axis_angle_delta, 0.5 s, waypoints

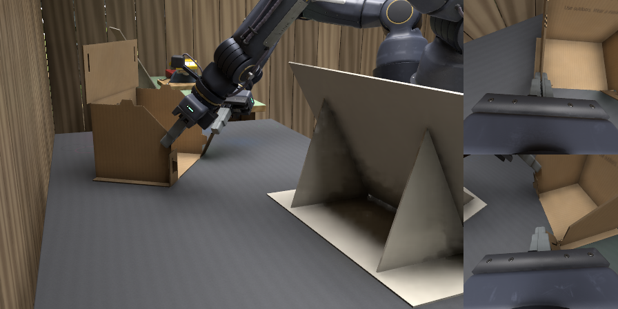R 572 32 79, 36 74 -57, 90 -44 0, 0. L 666 228 98, 64 -15 -75, -23 -97 0, 2. Base. Camera 522 1200 351, 1 -96 -28, -100 -1 0

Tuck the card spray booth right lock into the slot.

right position: 3.4 -0.8 0.4; rotation: 0.00 -0.03 -1.00 4.4
left position: -0.3 0.0 -1.0; rotation: -0.06 0.79 -0.61 1.6; gripper: 0.0
base: 0.0 0.0 0.0
